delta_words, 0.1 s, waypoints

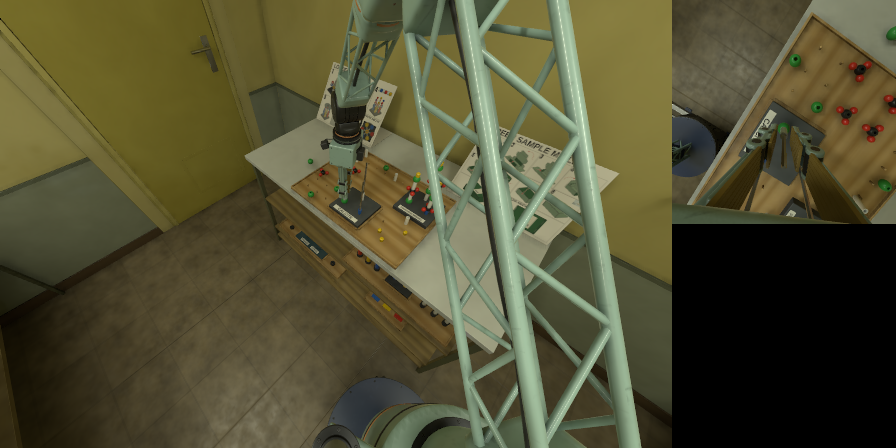R 35 686 678, 0 100 0, 33 0 95, 26. Base. Camera 784, 0 80 60, 100 0 0

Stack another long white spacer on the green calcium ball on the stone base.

R up 1 tipaway 0 open 1 B500500500
